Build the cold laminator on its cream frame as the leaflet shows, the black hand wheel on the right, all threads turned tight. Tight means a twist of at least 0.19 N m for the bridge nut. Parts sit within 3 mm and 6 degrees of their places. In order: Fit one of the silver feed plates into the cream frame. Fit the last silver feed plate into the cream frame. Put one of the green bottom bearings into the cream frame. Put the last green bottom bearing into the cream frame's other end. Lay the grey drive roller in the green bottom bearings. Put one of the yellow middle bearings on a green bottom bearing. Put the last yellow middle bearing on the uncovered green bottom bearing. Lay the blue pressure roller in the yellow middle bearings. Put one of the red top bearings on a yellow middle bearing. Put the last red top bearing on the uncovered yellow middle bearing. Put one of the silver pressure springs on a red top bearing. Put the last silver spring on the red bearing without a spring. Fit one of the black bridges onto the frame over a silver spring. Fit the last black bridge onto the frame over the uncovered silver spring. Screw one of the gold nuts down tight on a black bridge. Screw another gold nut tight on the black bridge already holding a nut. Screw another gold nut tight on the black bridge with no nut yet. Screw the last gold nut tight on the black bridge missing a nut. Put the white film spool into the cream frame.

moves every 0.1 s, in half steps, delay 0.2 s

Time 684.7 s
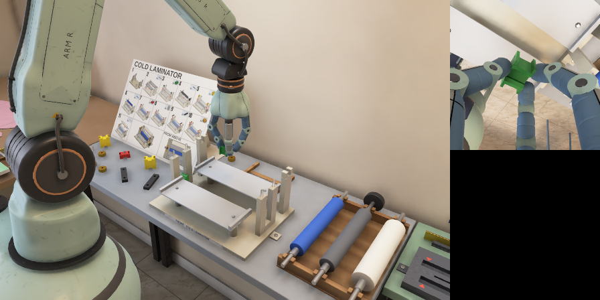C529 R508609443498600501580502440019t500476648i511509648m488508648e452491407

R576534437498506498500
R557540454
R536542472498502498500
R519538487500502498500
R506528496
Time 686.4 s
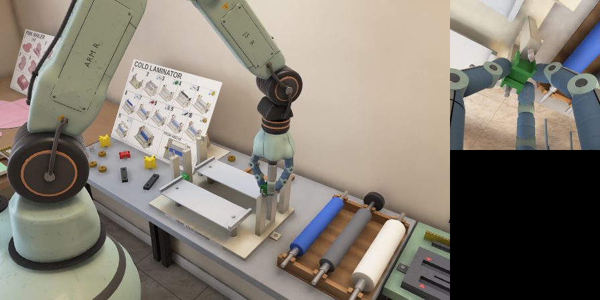C529 R526624428499600500578501437018t500476648i511508647m488508648e470499409

hold
hold
hold
hold
hold
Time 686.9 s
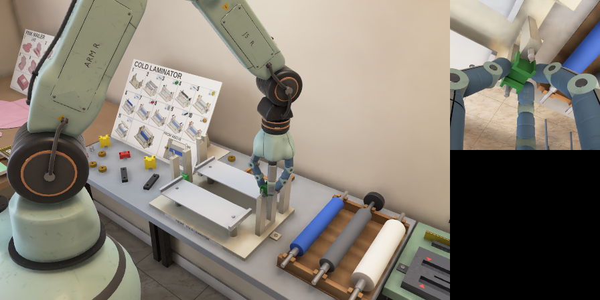C529 R526624428499600500578501437018t500476648i511508647m488508648e470499409

R500498500
R500494500
R500492500
R500494500
hold
hold
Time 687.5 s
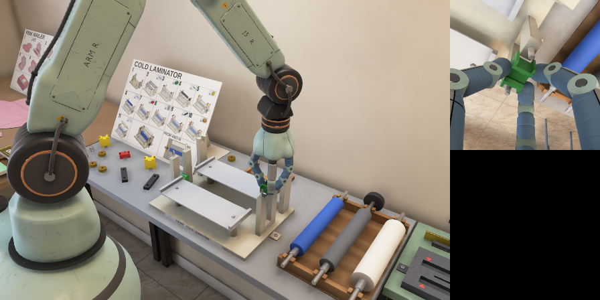C529 R526623428499600500578501437019t500476648i511509647m488508648e469498408

hold
R500500500498500502500
R502502500496498502500
R502506500
R500510500
R498510500
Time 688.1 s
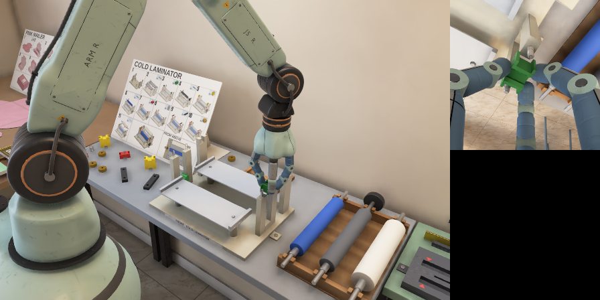C529 R526624428498600499578501438019t500476648i511509647m488508648e470499409

R498508500
R500504500
hold
hold
R500506500
R500516500
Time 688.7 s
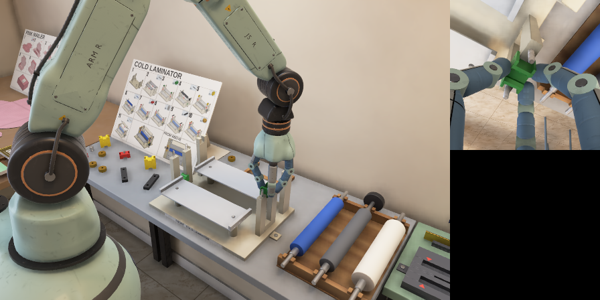C529 R526625428498600499578501438019t500476648i511509647m488508648e471499409

R500526500
R500532500500500502500
R500540500
R500546500
R500548500
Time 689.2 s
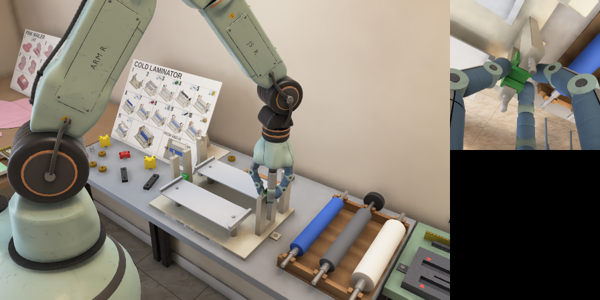C529 R526633428497600499578501438019t500476648i511509647m488508648e476503411

R500548500502500500500
R500540500
R500530500
R500520500
R500514500
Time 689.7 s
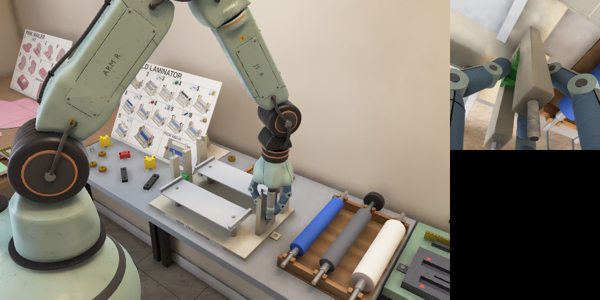C529 R526644428497600499578502438019t500476648i511509647m488508648e482509414

R498508500
hold
hold
hold
Rt500495499i504502500m496502500
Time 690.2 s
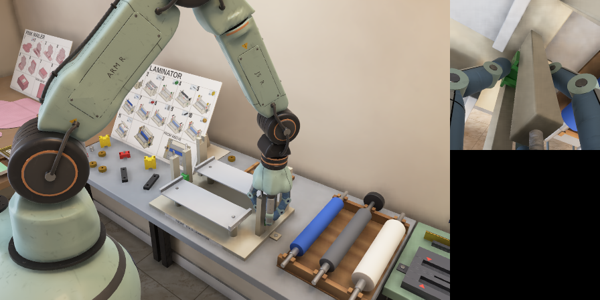C529 R526646428497600499578502438019t500476648i511509647m488508648e483510414

hold
hold
Rt500494499i504502500m496502500
Rt500492500
Rt500491500m499501500
Rt500495501i501500500m499500500
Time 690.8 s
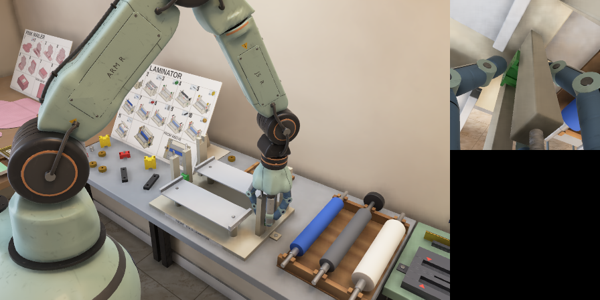C529 R526646428497600499578502438032t500467646i516511647m483511648e483510414

Rt500499501i501499500
Rt500501500m499499499
Ri501499499
Rt500501499
hold
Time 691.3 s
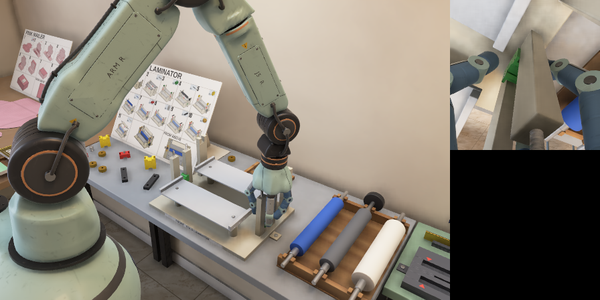C529 R526646428497600499578502438035t500463647i517511647m482511647e483510414

R500498500i501500500
R500488500
R500472500
R500452500
R500436500
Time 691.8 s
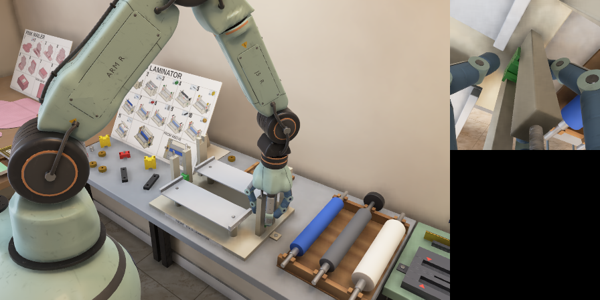C529 R526644428497600499578502438035t500464646i518511646m482510647e482508414

R500422500
R502418500
R506430500500492500500
R512446497500480500500
R520464497500464502500
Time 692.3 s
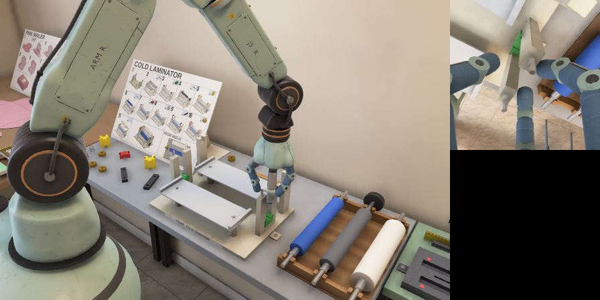C529 R526625428498600500579502438035t500464646i518511646m482510647e470499409

R528476496500450502500
R536486494500436500500
R542494493502424500500
R546500493502416500500
R548504493502414500500
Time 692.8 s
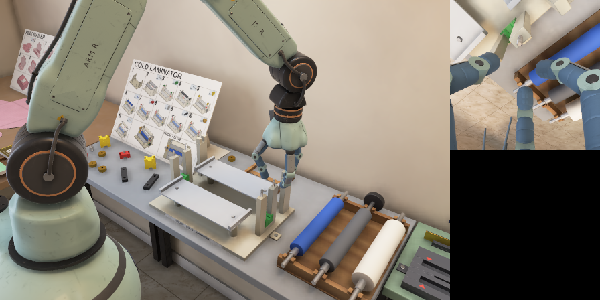C529 R535617427497600499599503487035t500464646i518511646m482510647e472500408

R548510491502414498500
R548512491502414498500
R548514493500412498500
R548516493500412500500
R548518491502414500500
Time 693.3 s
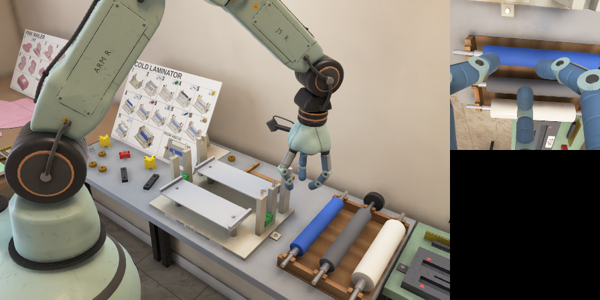C529 R547619425498600500582502557035t500464646i518511646m482510647e481506408

R548520491502412498500
R548522493500412498500
R548524493500412498500
R548526491502414498500
R548526491502414500500
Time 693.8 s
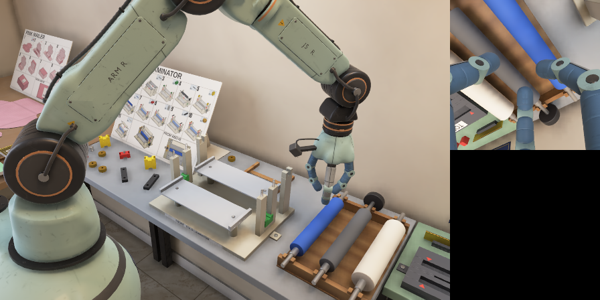C529 R560625423498600499513501599035t500464646i518511646m482510647e491515408

R546528493500416500500
R542528493500422498500
R536526494502434498500
R528524494502448498500
R518522497500464498500
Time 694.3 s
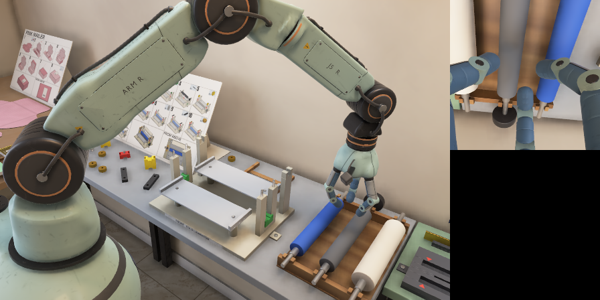C529 R572632421498600500440499580035t500464646i518511646m482510647e501525407

R510518499500478498500
R504510500
R502504500500498500500
hold
hold
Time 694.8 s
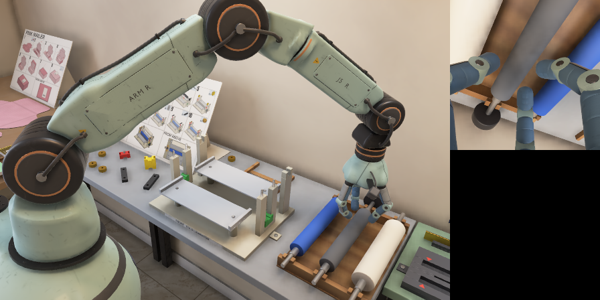C529 R576637420499600500423499564035t500464646i518511646m482510647e503529407

Ri510505500m490506500
Ri516509501m484509501
Ri517510502m483510502
Ri518511501m482510501
Ri517510499m483510499
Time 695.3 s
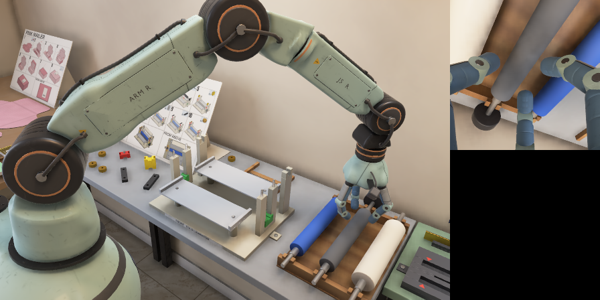C529 R576637420499600500423499563052t500464646i529516647m472517647e503529407

Rm487507498
hold
hold
hold
R500510500
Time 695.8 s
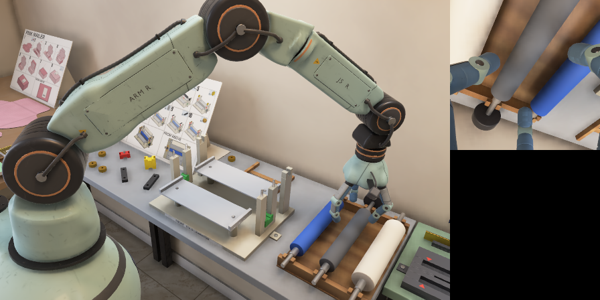C529 R576637420499600500423499564081t500464646i548528647m452528647e503529407

R500520500
R500534502
R500542502
R498546500
R500542500500500498500
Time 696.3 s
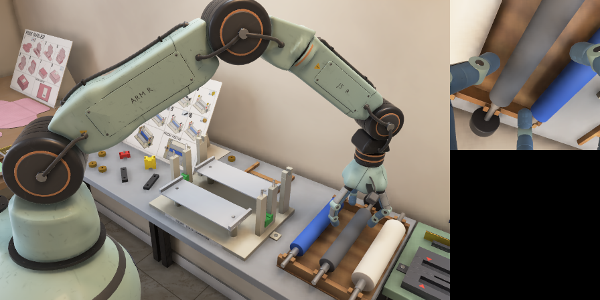C529 R576642420499600500423499564082t500464646i548528647m451528646e505533408

R500534500
R500520500
R500510500
hold
hold
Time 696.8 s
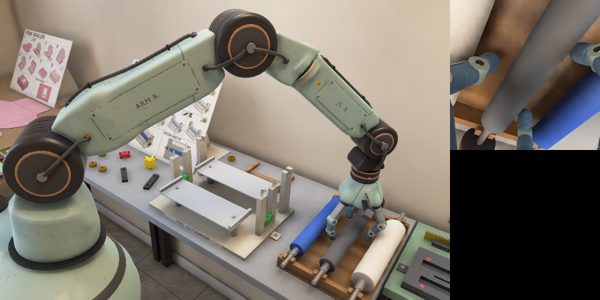C529 R576651420500600500423500563082t500464646i548528647m451528646e507537408

hold
Rt500509503i487492500m513493500
hold
Rt500511501i487493500m513493500
Rt500515498i488493499m511493500
Rt500516497i488492498m511493499
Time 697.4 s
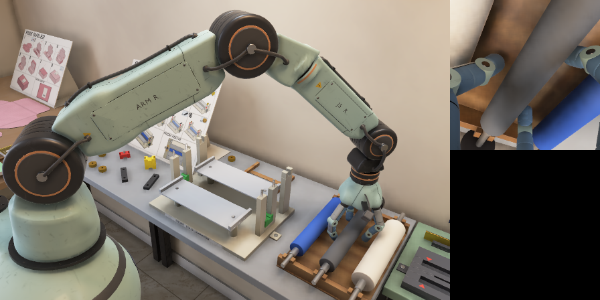C529 R576651421500600500423500564062t500472649i538522647m461523647e507537408

Rt500517496i488491497m511491498
Rt500519494i489488497m511489498
Rt500522491i490486496m510486497
Rt500525488i490483496m510484496
Ri491482496m509482496
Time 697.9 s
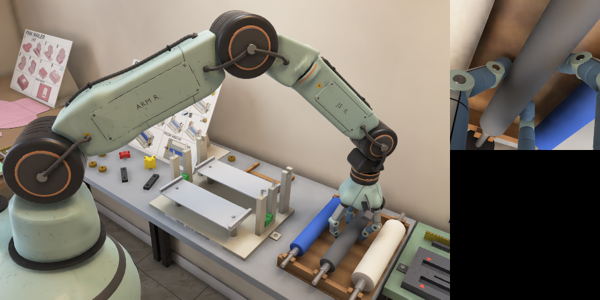C529 R576651420500600500423500564051t500477650i532522647m468522647e507537408

hold
hold
R500486500
R500472500
R498448500
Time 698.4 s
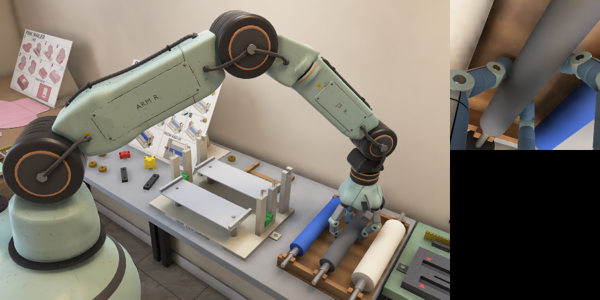C529 R576651420500600500423500564050t500478650i532521647m467521647e507536408

R494426502498504500500
R484412507498510500500
R473404512498516498500
R459408517498522496500
R449414521498528496500
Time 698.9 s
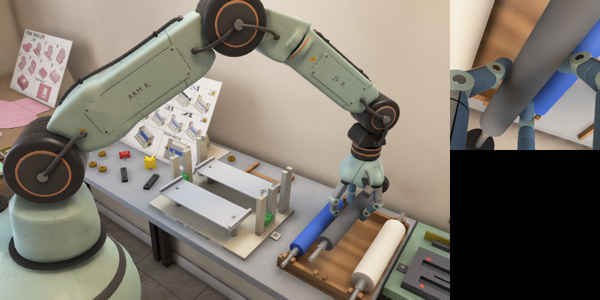C529 R572629422501600499429502570050t500477650i532521647m467521647e499524408

R443426524498532496500
R439440526498536496500
R437452526498536496500
R439460526498534496500
R439464526498536494500
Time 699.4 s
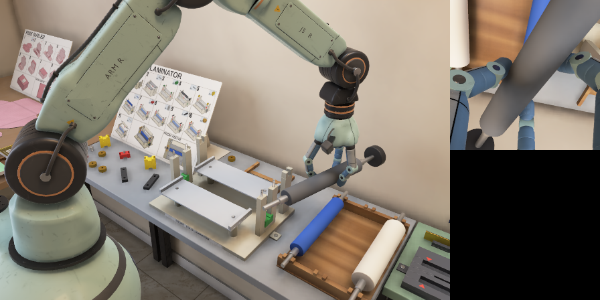C529 R558614428505600496452506587050t500477650i532521647m468521647e482507409

R439470526498536494500
R439474526500536494500
R439478526500536494500
R439482526500534494500
R439484526500534494500
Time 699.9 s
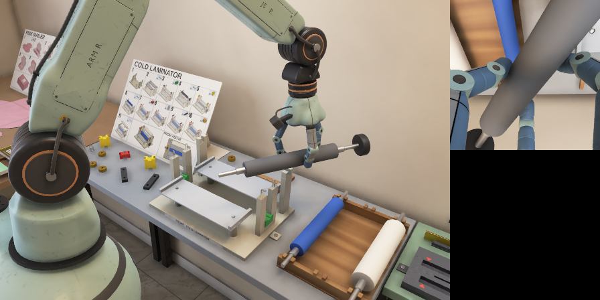C529 R539606436511599492487510599050t500477650i532521647m468521647e467498410

R439486526502536494500
R437490526502536494500
R439494524501534492500
R439496524501534492500
R439498526501536492500
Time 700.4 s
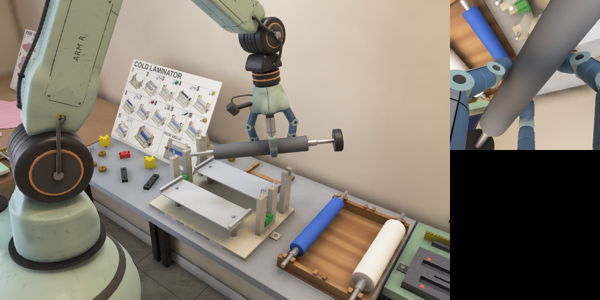C529 R525604442515598488518509598050t500477650i532521647m468521647e456493410

R439502526501536492500
R439506524503534492500
R441510524503532492500
R449512521504528494500
R461516516504524496500
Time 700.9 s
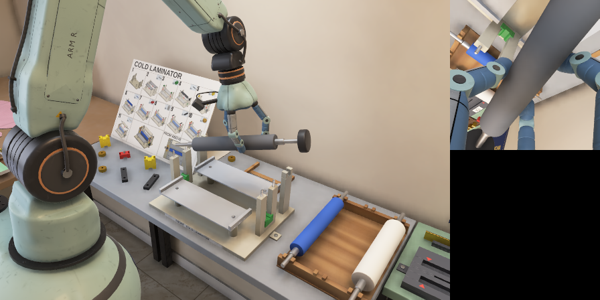C529 R508606448520597484548504587050t500477650i532521647m468521647e449491410

R475518510502516498500
R484518507502508498500
hold
R498500500
hold
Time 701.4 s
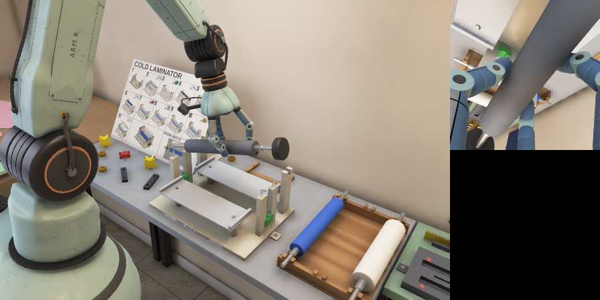C529 R502611451522596483559501581050t500477650i532521647m468521647e448491412

hold
R498506500500500502500
R498518500
R498534500502500502500
R498544500
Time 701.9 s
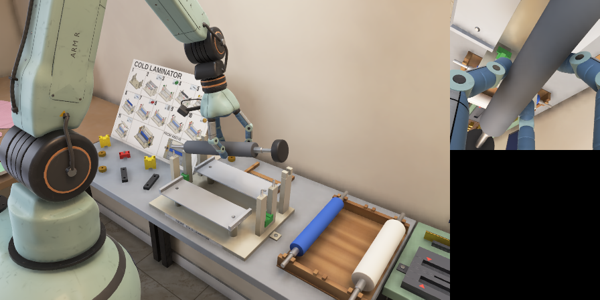C529 R502613451521596483559501581050t500477650i532521647m468521647e449492413

R498552500
R498558500
R498552500
R500544500
R500532500
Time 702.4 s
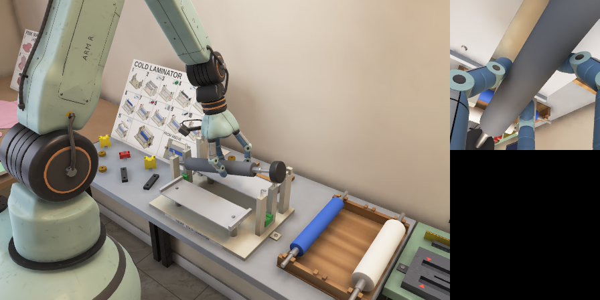C529 R502629451520597484559501581050t500477650i532521647m468521647e456497421

R498520500
R498506500
hold
hold
R500498498
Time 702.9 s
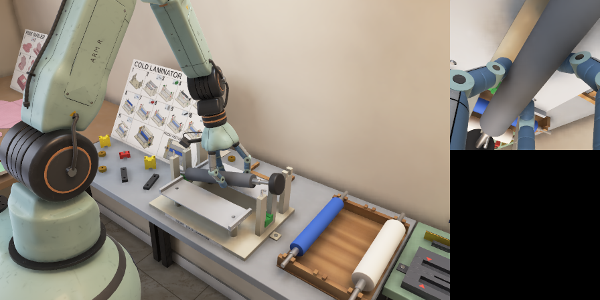C529 R502634451520597484559501581050t500477650i532521647m468521647e459500425

R500502498500502500500
R500504500
R500502502
R500502500
R500502500
hold
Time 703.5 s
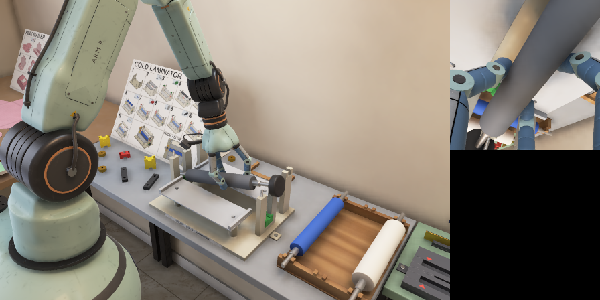C529 R502635451520597484560501580050t500477650i532521647m468521647e460500425

hold
hold
Rt500489499i514508501m485508501
Rt500492497i515509501m485509501
Rt500492497i515509501m485509501
R500502498t500489498i513507498m488507498
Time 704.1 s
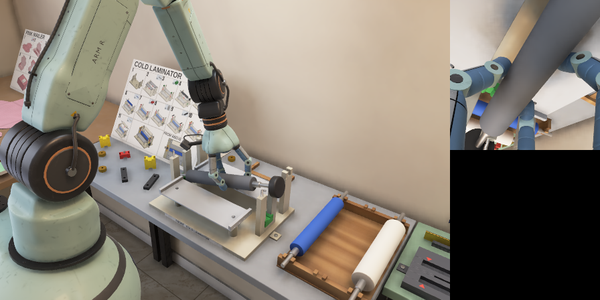C529 R502635451520597484560501580067t500472648i541526648m459526649e460500425

Rt500491500i505502498m495501498
R500502500t500496500i501499498m499499498
Rt500501500i498497499m502497499
hold
hold
Rt500501500
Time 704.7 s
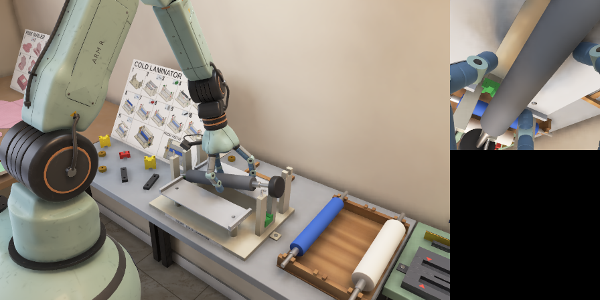C529 R502635451520597484560501580083t500464647i549528646m451528646e460501426

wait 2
R500486500
R500470500
R506450496502508498500
R513436489504520498500
R523436483508538494500
R535444476511556491500
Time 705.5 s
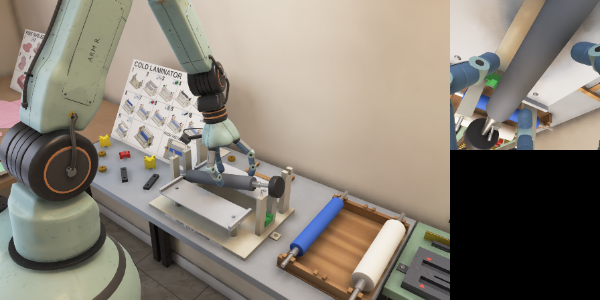C529 R503627450520597484563499577083t500464647i549528646m451528646e455496419

R544452469515570489500
R550458463517580487500
R554468461517586487500
R554476461517588485500
R552482461517584485500
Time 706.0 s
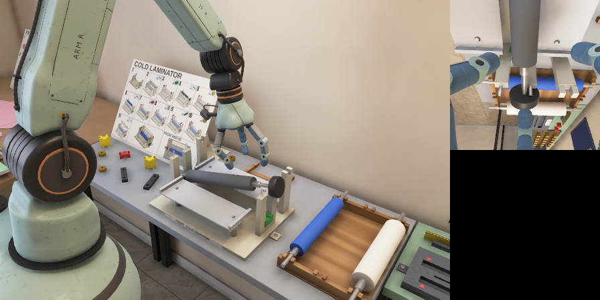C529 R514613442520597485595484526083t500464647i549528646m451528646e454492411

R546488465515576487500
R540494471513566489500
R533500476511552491500
R521504485508534494500
R511506491504520496500
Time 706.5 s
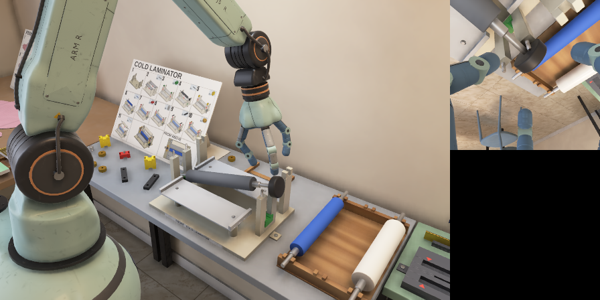C529 R526610433520597485585475454083t500464647i549528646m451528646e457493409

R506504496
hold
hold
hold
Rt500508500i487492500m513492500
Ri491495502m509495502
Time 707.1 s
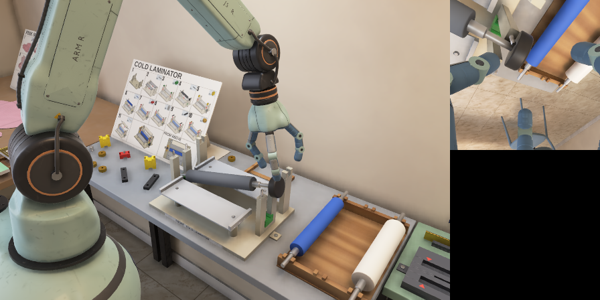C529 R529611431520597485578475443083t500464647i549528646m451528646e458493409

Ri492495502m508495502
Ri492496502m508495502
Ri491495501m509495501
Ri490494500m510494500
Ri490494500m511494500
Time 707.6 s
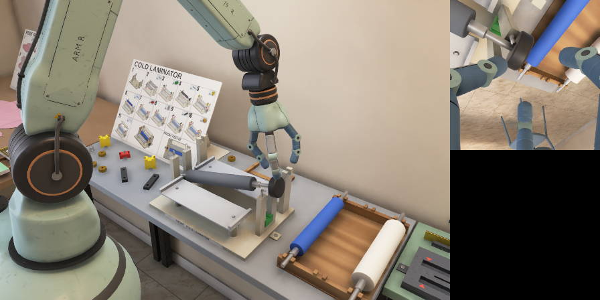C529 R529611431520597485578475443058t500472646i536521648m464521649e458493409

Ri490494499m511494499
Ri490494499m511494499
Ri490494498m510494498
Ri492495498
Ri495497499
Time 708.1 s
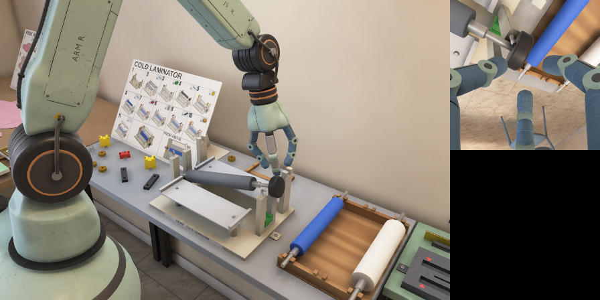C529 R529611431520597485578475443035t500472647i522512648m480512648e458493409

R500502500
R500510498500502500500
R502520498
R506530496500500498500
R508536494
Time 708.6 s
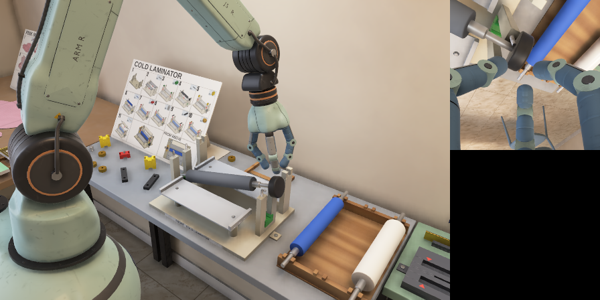C529 R529613431520597484578475442026t500472646i515509647m485509647e460494410

R506530496
R504520498
R502510498
hold
hold
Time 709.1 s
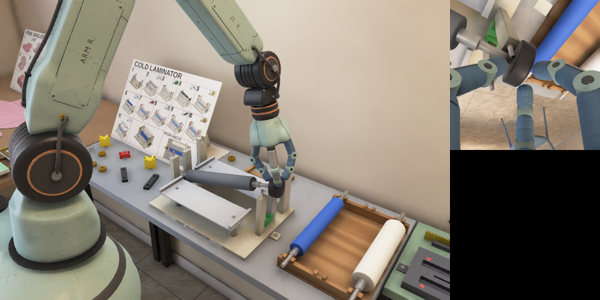C529 R530620430521597484578474442026t500472646i515509647m485509647e464496412

Rt500509500i495497500m505497500
Rt500509501
Rt500510500
Rt500511499i495497499m505497499
Rt500512498i493495498m507495498
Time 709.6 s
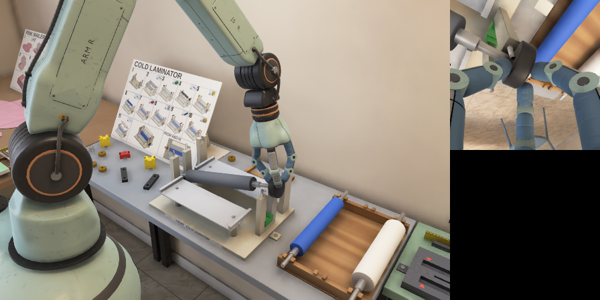C529 R530620430521597484578474442019t500477648i513508648m487508648e464496412

R502502498t500514497i492493497m509493496
Rt500518493i491491495m510491494
Rt500521490i491490494m509490494
Rt500522489i493489494m507489494
hold
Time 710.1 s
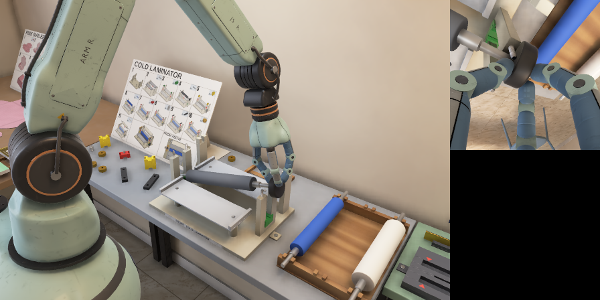C529 R530620430521597485578474442015t500480649i510509648m490509648e463496411

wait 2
R500498500498502500500t500507496i500495498m500495498
R498494498498502498500t500511494i500493497m500492497
R494494494498504498500t500513492i500490496m500490496
R489496489t500518491i499488496m501488496
R493508486502504502500t500521489i498487495m502487495
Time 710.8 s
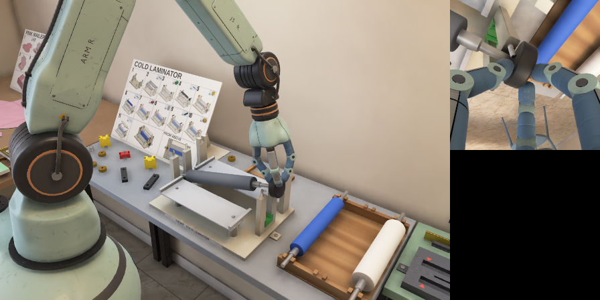C529 R529619429521596483576473441016t500479648i511508647m489508647e463496411

R501518486504504506500t500521490i496486496m504486496
R507528488507504510500
R511534489509502509500
R511536489509500509500
R511536491509500511500
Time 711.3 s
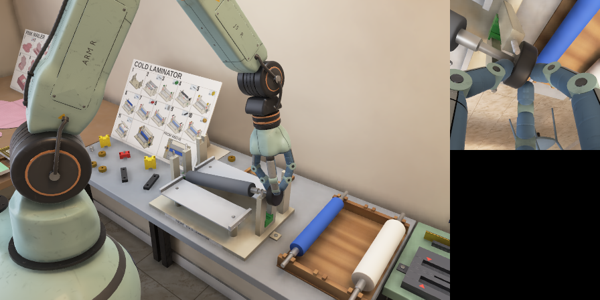C529 R530625426515598487576480438015t500479648i511507647m489507647e468498411

R509536491509500511500
R509538491509500509500
R508534494509500509500
R506530494508500507500
R506524496506500506500
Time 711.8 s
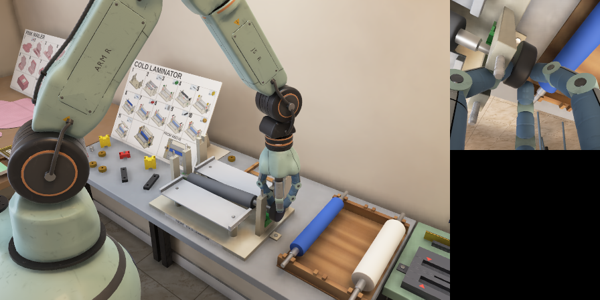C529 R532636424505600495577493437015t500479648i511507647m489507647e478504411

R504518498504500506500
R502512498504500504500
R500508498502500504500
R500504498
hold
